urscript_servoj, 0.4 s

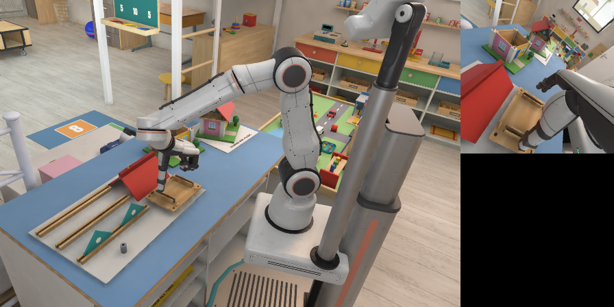R joints -17 9 114 -61 98 106, 478 -3 93, -1 -1 -100, -30 -95 2, 136, tips 21 -15 175, 34 146 178, 9 149 178, -14 57 94, -31 56 84. Torso joints 393. Base. Camera 146 918 819, 13 -83 -53, -97 -21 9
servoj([-0.2950, 0.1600, 1.9974, -1.0568, 1.7093, 1.8533])
rq_move(0)
set_thumb([0.021, -0.015, 0.175])
set_index([0.034, 0.146, 0.178])
set_middle([0.009, 0.149, 0.178])
set_ring([-0.014, 0.057, 0.094])
set_little([-0.031, 0.056, 0.084])
set_torso([0.393])
set_base([0.000, 0.000, 0.0000])

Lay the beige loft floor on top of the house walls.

servoj([-0.3057, 0.1667, 1.9946, -1.0377, 1.7034, 1.8519])
set_index([0.034, 0.148, 0.177])
set_little([-0.030, 0.056, 0.085])
set_base([0.000, 0.000, 0.0001])
